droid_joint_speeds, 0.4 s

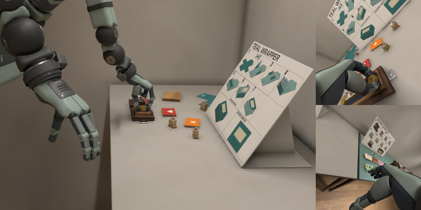R joints 149 65 40 115 69 10 -27, 483 -380 175, 0 0 -100, 94 -34 0, 81, tips 13 -10 103, 18 89 104, 3 90 105, -11 90 102. L joints 137 -3 6 126 25 19 39, 465 244 44, 0 1 -100, -86 -52 0, 21, tips 16 -23 105, 20 -57 106, 5 -56 106, -9 -36 47. Torso joints 673. Base. Camera 738 -972 461, -17 93 -31, 98 19 4

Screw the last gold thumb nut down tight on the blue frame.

[0.00, 0.00, 0.00, 0.00, 0.00, 0.00, 0.00, 0.00, 0.000, 0.000, 0.000, 0.000, 0.000, 0.000, 0.000, 0.000, 0.000, 0.000, 0.000, 0.000, 0.00, 0.00, 0.00, 0.00, 0.00, 0.00, 0.00, 0.58, -0.008, 0.012, 0.000, 0.000, -0.007, -0.001, 0.000, -0.012, -0.001, 0.000, 0.004, 0.015, 0.000, 0.000, 0.000, 0.000]
